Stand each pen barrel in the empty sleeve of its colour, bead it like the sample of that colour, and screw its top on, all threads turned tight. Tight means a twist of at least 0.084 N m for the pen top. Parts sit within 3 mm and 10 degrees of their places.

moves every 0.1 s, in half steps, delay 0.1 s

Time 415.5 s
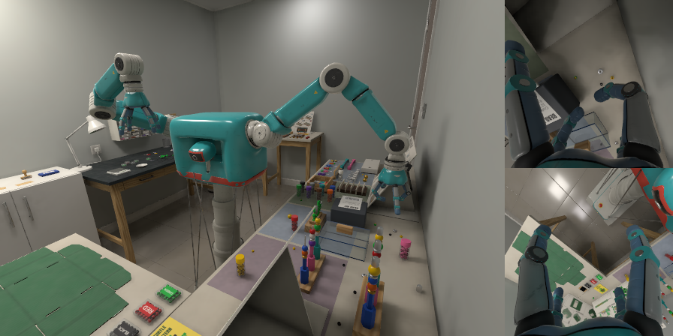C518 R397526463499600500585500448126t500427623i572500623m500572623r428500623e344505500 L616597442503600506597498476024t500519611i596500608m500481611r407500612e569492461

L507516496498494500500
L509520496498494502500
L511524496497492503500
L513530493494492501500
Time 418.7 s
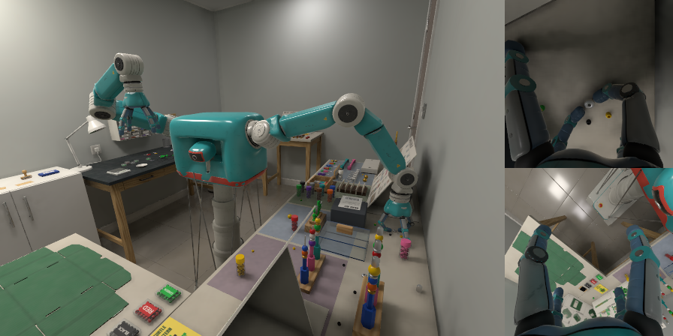C518 R397526463499600500585500448126t500427623i572500623m500572623r428500623e344505500 L622626438500600500600500491019t500516611i596500608m500483611r407500612e577516448

Lt500496500m500505500
Lt500496500m500505500
Lt500495500m500505500
Lt500499499i499500501m500503498r497500497
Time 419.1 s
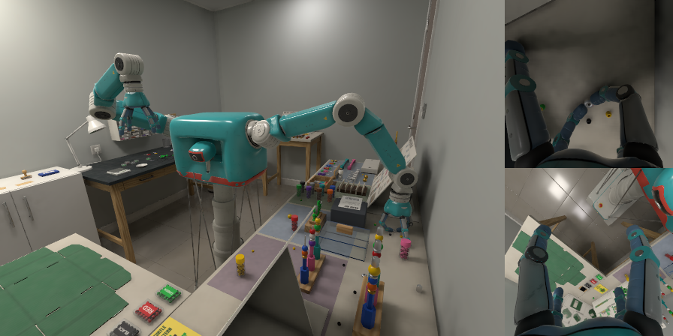C518 R397526463499600500585500448126t500427623i572500623m500572623r428500623e344505500 L622625438500600500600500491010t500512611i596500608m500488612r407500612e577516448

Lt500498497i495500504m500506495r499500499
Lr501500501
Lt500495497i495500504m500506496r502500502
Li495500504m500507496r503500502
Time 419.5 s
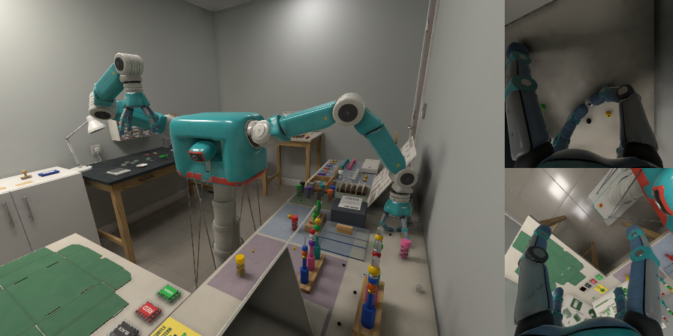C518 R397526463499600500585500448126t500427623i572500623m500572623r428500623e344505500 L622625438500600500600500491009t500512611i593500611m500489611r409500613e577516448

Li495500504r504500503
Li495500504r504500503
Li494500504r505500504
hold
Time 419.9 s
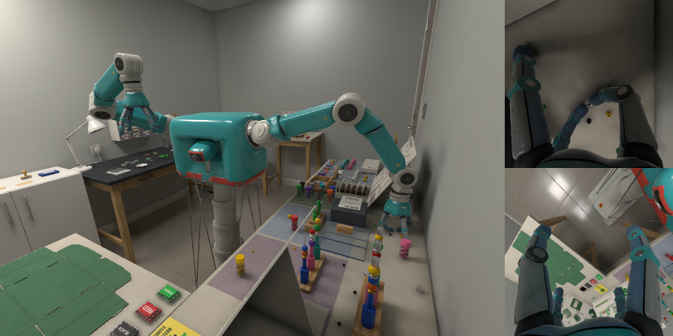C518 R397526463499600500585500448126t500427623i572500623m500572623r428500623e344504500 L622625438500600500600500491009t500511611i590500614m500489611r411500615e577516448

hold
L500490500
L500478500i494500504r503500502
L500462500i494500504
L496448499i494500503r501500501e492460518
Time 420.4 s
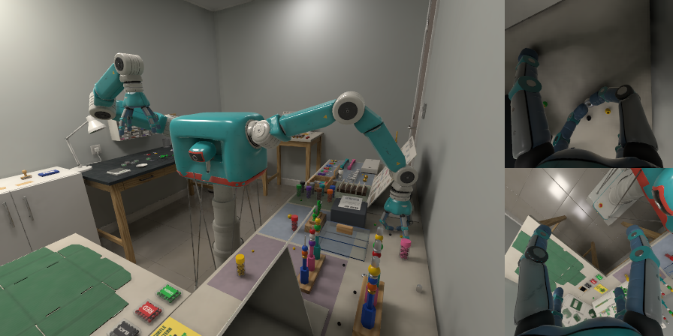C518 R397526463499600500585500448126t500427623i572500623m500572623r428500623e344505500 L622624438500600500600500490009t500511611i586500616m500489611r414500617e577514449

L478432490500498500500i494500503r501500501
L459422478500496500500
L442418469500496500500i495500502r501500500
L433424465500496502500
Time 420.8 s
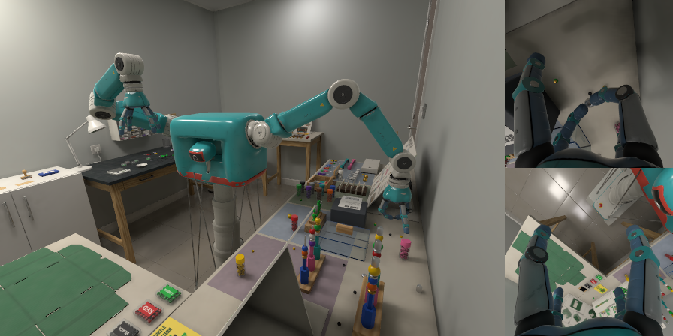C518 R397526463499600500585500448126t500427623i572500623m500572623r428500623e344505500 L617609436500600500600500492009t500511611i579500620m500489611r416500618e573501455

L424434459500494502500
L417444456500494502500r503500502
L412454453500494500500r505500503
L410460452e457462499
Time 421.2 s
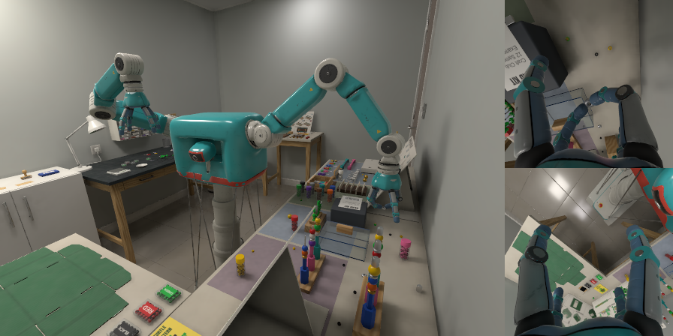C518 R397526463499600500585500448126t500427623i572500623m500572623r428500623e344505500 L600595427500600500600500496009t500511611i575500622m500489611r417500618e563488457

L408464452498496502500r501500501e458468497
L408466452498494502500i501500500m500507496e457472491
L408470450500494502500t500497498i503500499m500505497r497500498e473482500
L406472451500494502500i506500497m500504497r493500495e496492511
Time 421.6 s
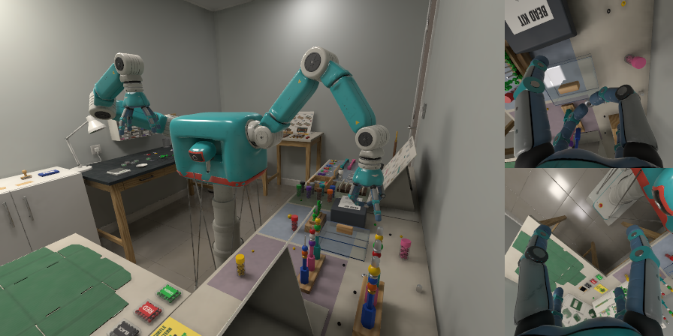C518 R397526463499600500585500448126t500427623i572500623m500572623r428500623e344504500 L580587415500600500600500500009t500511611i575500622m500489611r419500620e552480456

L408472450500494502500i507500496r492500494e500498508
L408472450498494502500i507500496r491500494e495500495
L406472451498494502500e499504488
L406474453500494500500e511514483
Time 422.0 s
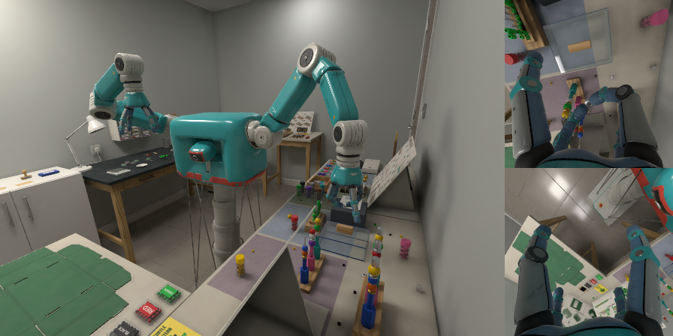C518 R397526463499600500585500447126t500427623i572500623m500572623r428500623e344505500 L559581404500600500600500504009t500511611i582500618m500489611r416500618e551479456

L413480455500494500500e520526477
L421488457500494502500e527536472
L443506471e528540469
L468520484i502500499m500504498r499500499e525536474
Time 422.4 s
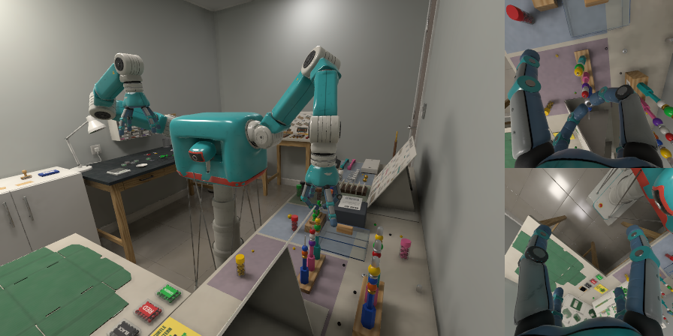C518 R397526463499600500585500447126t500427623i572500623m500572623r428500623e344505500 L540578393500600501600500508009t500511611i585500617m500489611r411500614e554483452

L489514494e516522486
L498504498
hold
hold
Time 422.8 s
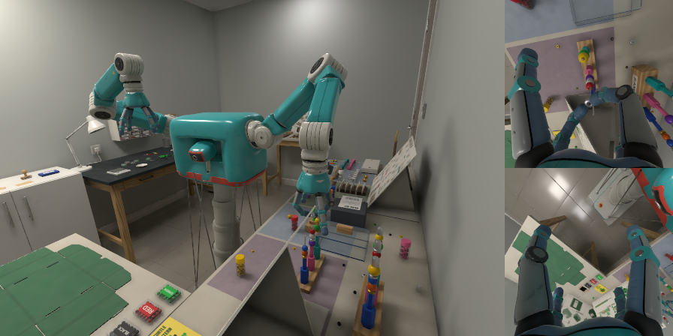C518 R397526463499600500585500448126t500427623i572500623m500572623r428500623e344505500 L535581391500600501600500508009t500511611i587500616m500489611r412500615e558489448

hold
hold
hold
L502510502
L504524501
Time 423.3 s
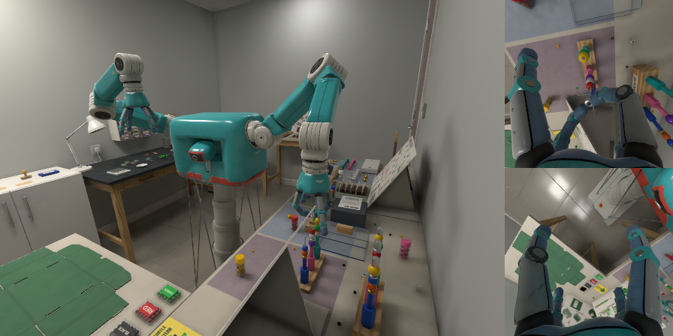C518 R397526463499600500585500447126t500427623i572500623m500572623r428500623e344505500 L535581391500600500600500508009t500511611i587500616m500489612r412500616e558489448

L504526501
L502520502
L500516502
L500514502
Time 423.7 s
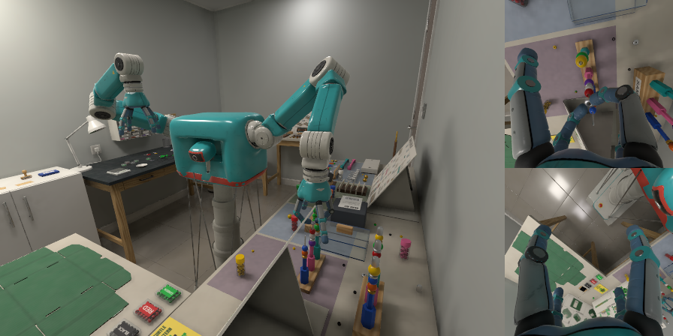C518 R397526463499600500585500448126t500427623i572500623m500572623r428500623e344505500 L536587391500600501600500508009t500511611i587500616m500489612r412500616e559491446

L500512502
L499512504
hold
hold
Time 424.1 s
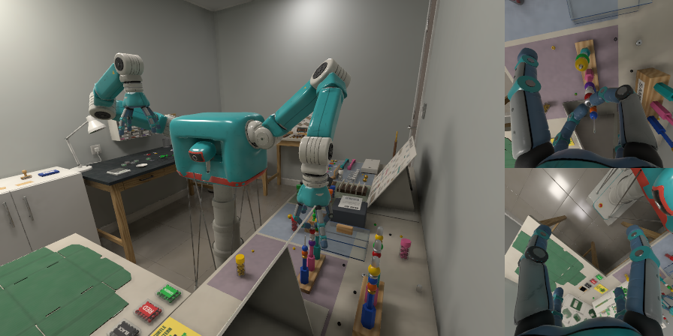C518 R397526463499600500585500448126t500427623i572500623m500572623r428500623e344505500 L536590391500600501600500508009t500511611i587500616m500489612r412500616e559493444

hold
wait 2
L502498500
hold
hold
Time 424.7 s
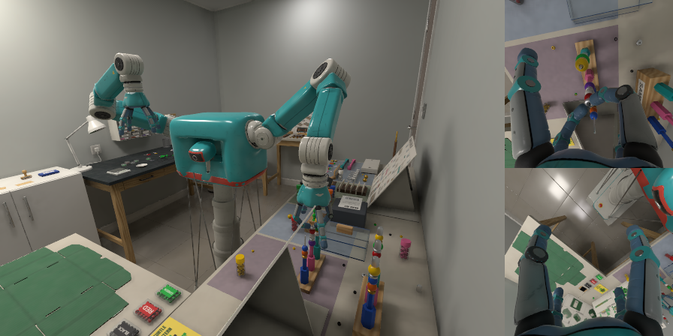C518 R397526463499600500585500448126t500427623i572500623m500572623r428500623e344505500 L536590391500600500600500508009t500511611i587500616m500489612r412500616e559493444

hold
Lt500499499m500502499r498500499
Lt500501500m500501500r499500500
Lt500502500m500498500
Lt500503500m500497500
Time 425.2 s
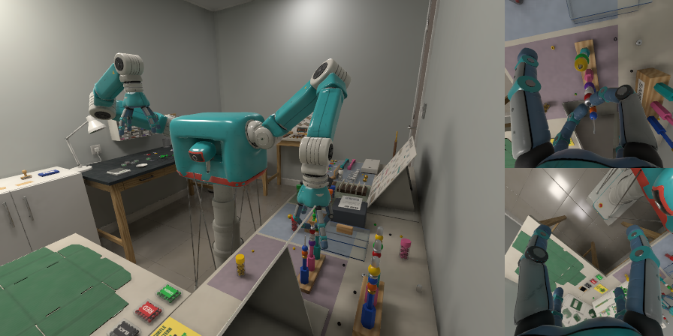C518 R397526463499600500585500448126t500427623i572500623m500572623r428500623e344505500 L536590391500600500600500508009t500511611i587500616m500489612r411500615e559493444

Lt500507500i503500498m500492500r497500498
Li506500496r495500496
Li507500495r496500497
Li506500495m500498500r496500497
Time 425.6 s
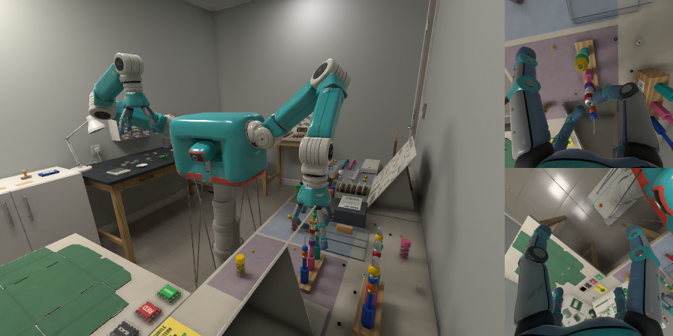C518 R397526463499600500585500448126t500427623i572500623m500572623r428500623e344505500 L536590391500600500600500508021t500517611i590500614m500483611r411500615e559493444

hold
Lr496500497
Li502500498r496500497
hold
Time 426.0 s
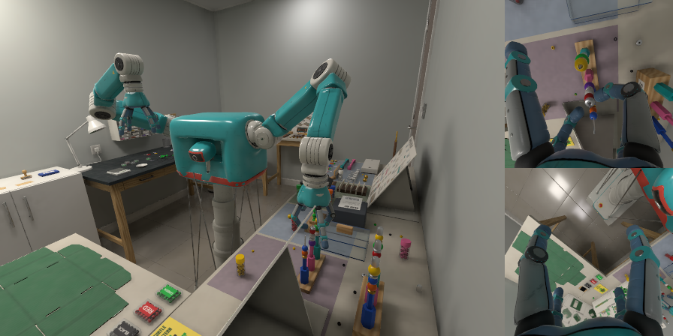C518 R397526463499600500585500448126t500427623i572500623m500572623r428500623e344505500 L536590391500600500600500508024t500519611i595500610m500481612r408500612e559493444

Lr497500497
Lr498500498
hold
L502482502
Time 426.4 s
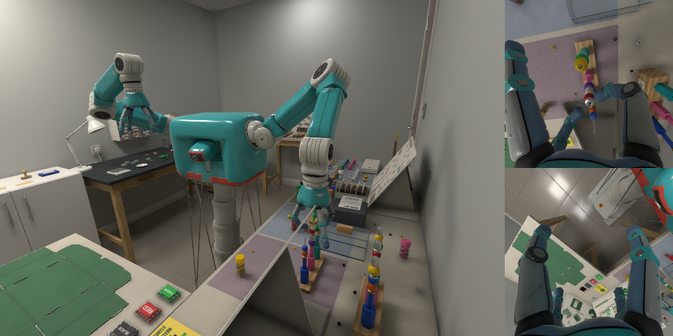C518 R397526463499600500585500448126t500427623i572500623m500572623r428500623e344505500 L536590391500600500600500508024t500519611i596500608m500481612r404500609e559493444

L508456500500502500500
L518456498500512500500
L534484495500524500500
L543508493500532500500
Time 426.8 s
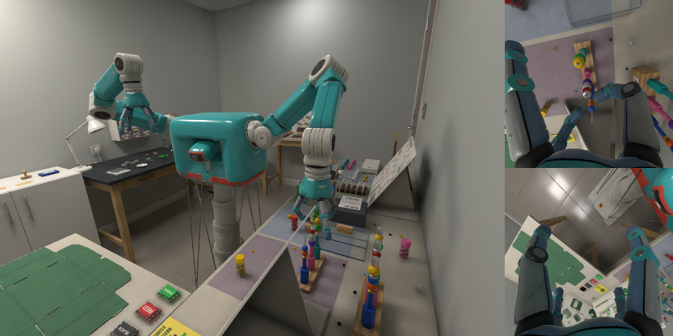C518 R397526463500600500585500448126t500427623i572500623m500572623r428500623e344505500 L538584391500600500600500504024t500519611i596500608m500481612r404500608e559490447

L547516492498536500500
L545516492498536498500
L545516492500536498500
L545518492500536498500
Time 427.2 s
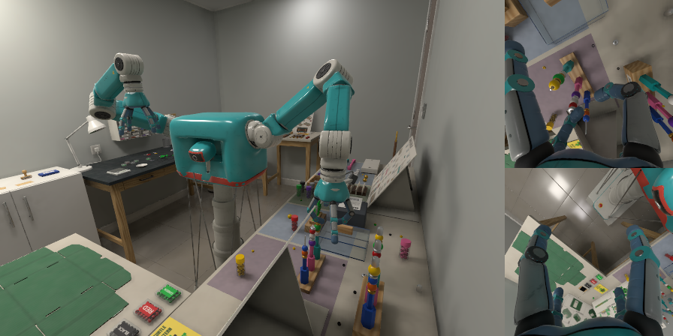C518 R397526463500600500585500448126t500427623i572500623m500572623r428500623e344505500 L548587389500600500598500478024t500519611i596500608m500481612r404500608e563493448

L545520492500536500500
L543520493498536500500
L541524493498536500500
L540526494500536498500
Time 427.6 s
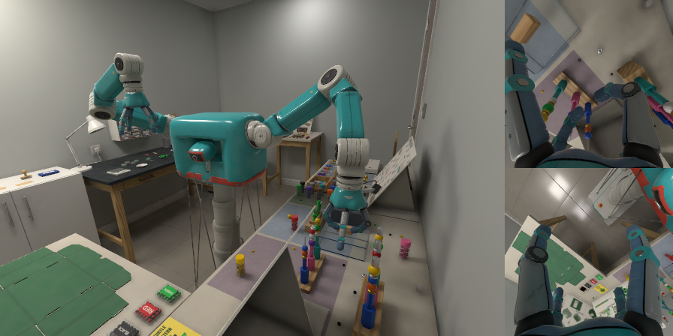C518 R397526463500600500585500448126t500427623i572500623m500572623r428500623e344505500 L557591387500600500588500452024t500519611i596500608m500481612r404500608e566498447

L536530494500536498500
L531534493500536500500
L528538496500536500500
L524542497498536498500
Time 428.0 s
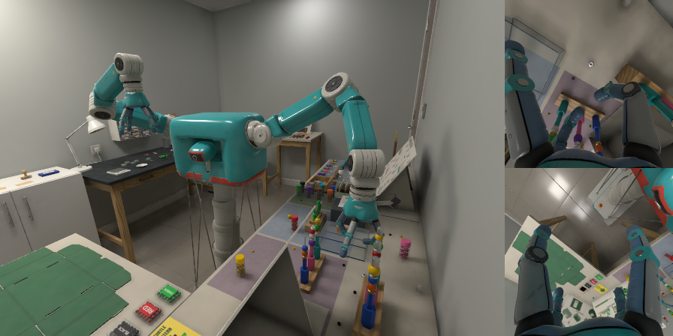C518 R397526463500600500585500448126t500427623i572500623m500572623r428500623e344505500 L565599386500600500571501430024t500519611i596500608m500481612r404500608e569504445

L520542498498536498500
L516544499500534500500
L514546497500528500500
L510546498498520500500
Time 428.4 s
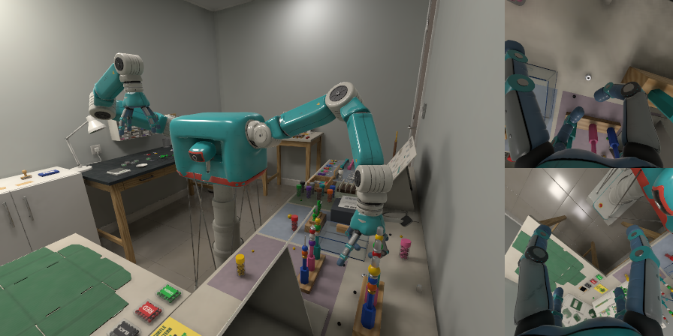C518 R397526463500600500585500448126t500427623i572500623m500572623r428500623e344505500 L570609385500600500549500413024t500519611i596500608m500481612r404500608e571511443

L508542500
L504530501
L502512502
hold
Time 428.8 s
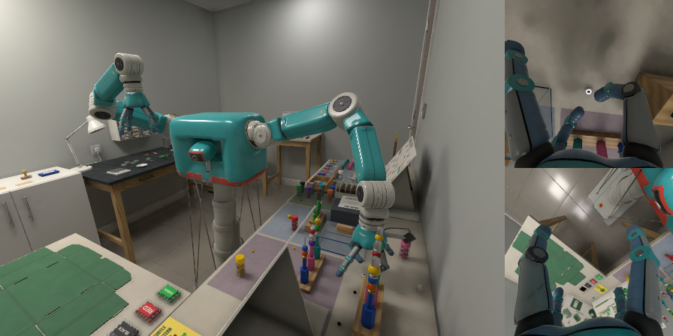C518 R397526463500600500585500448126t500427623i572500623m500572623r428500623e344505500 L571617385499600500541500409024t500519611i596500608m500481612r404500608e573518441

hold
hold
L500498500
hold
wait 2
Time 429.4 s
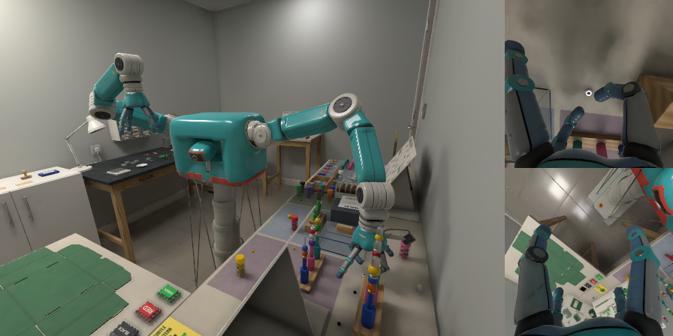C518 R397526463499600500585500448126t500427623i572500623m500572623r428500623e344505500 L572618385499600499542500409024t500519611i596500608m500481612r404500608e573518441

L498514502
L497530503
L498532500
L500524500
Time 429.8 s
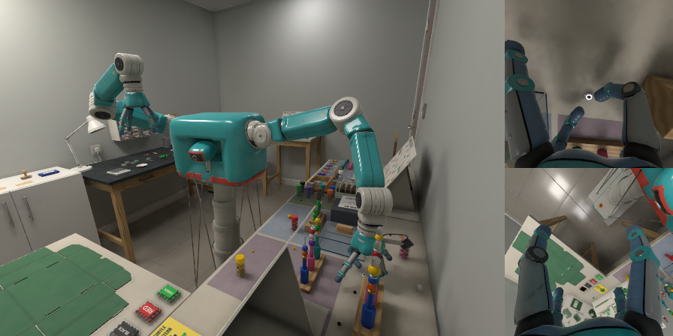C518 R397526463499600500585500448126t500427623i572500623m500572623r428500623e344505500 L571623385499600500541500409024t500519611i596500608m500481612r404500608e573521440

L500516502
L500510502
hold
hold
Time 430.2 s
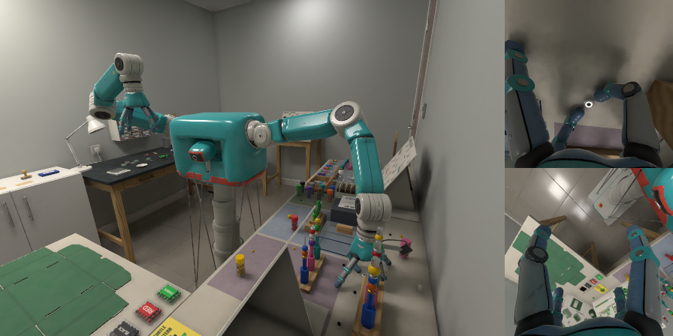C518 R397526463500600500585500448126t500427623i572500623m500572623r428500623e344505500 L571626385499600499542500409024t500519611i596500608m500481611r404500608e574524439

L500502500
hold
Lt500496500m500504500
L500498502
L500494502t500496500m500504500
Lt500496500m500504500
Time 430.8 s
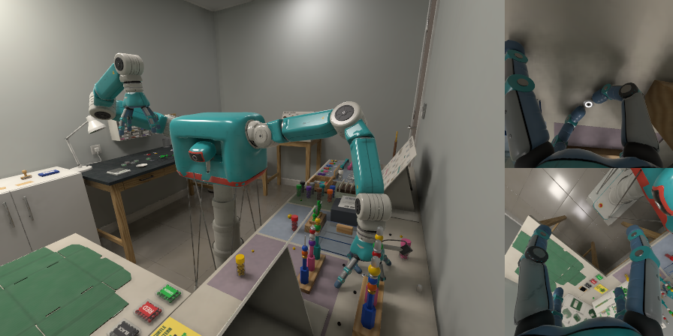C518 R397526463499600500585500448126t500427623i572500623m500572623r428500623e344505500 L571626385499600499542500409018t500515611i596500608m500484611r404500608e574524439

Lt500496500m500504500
Lt500496500m500504500
Lt500496500m500504500
Lt500500499m500501499
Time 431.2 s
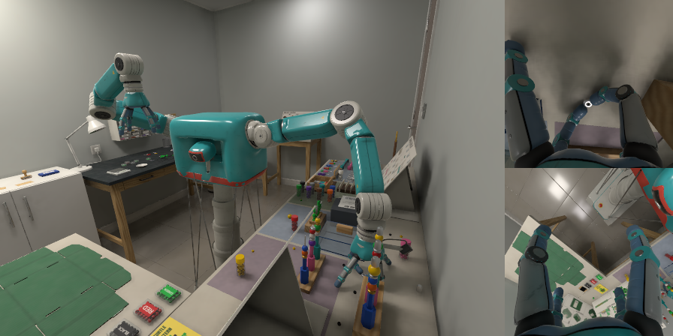C518 R397526463499600500585500447126t500427623i572500623m500572623r428500623e344505500 L571626385499600499542500409010t500511611i596500608m500488611r404500608e574524439

Lt500498497i497500503m500505496r503500503
Li495500504r505500504
Lt500497498i495500504m500505497r505500504
Lt500496498i495500504m500506497r505500504
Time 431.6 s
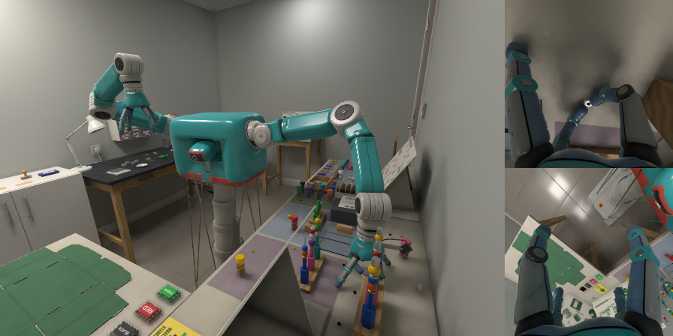C518 R397526463499600500585500448126t500427623i572500623m500572623r428500623e344505500 L571626385499600499542500409009t500511610i593500611m500488610r407500611e574524439

Li495500504r505500504
Li495500504r505500504
Li495500504r506500504
L500498500500500500500i494500504r506500504
hold
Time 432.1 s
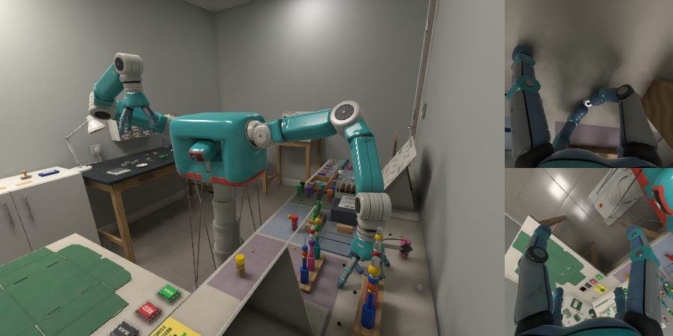C518 R397526463499600500585500448126t500427623i572500623m500572623r428500623e344505500 L571626385500600499542500409009t500511611i591500613m500488611r413500616e574524439

hold
L502492502i494500504r504500503
L502480502
L500468500i494500503r502500501
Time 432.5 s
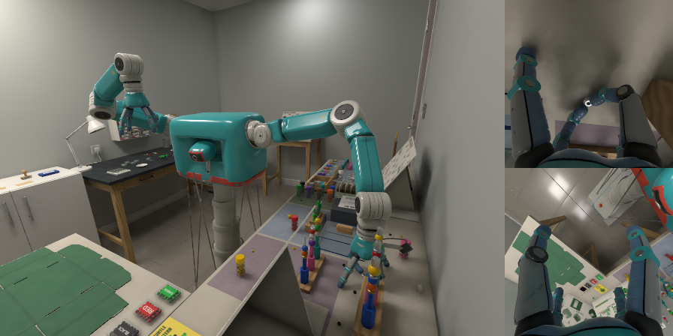C518 R397526463499600500585500448126t500427623i572500623m500572623r428500623e344505500 L571625385500600500541500409009t500511611i587500616m500488611r416500618e573523439

L498454500i494500503r499500499
L490436500500502500500i494500503m500506496
L481420498498504500500i494500503
L473410498498506500500
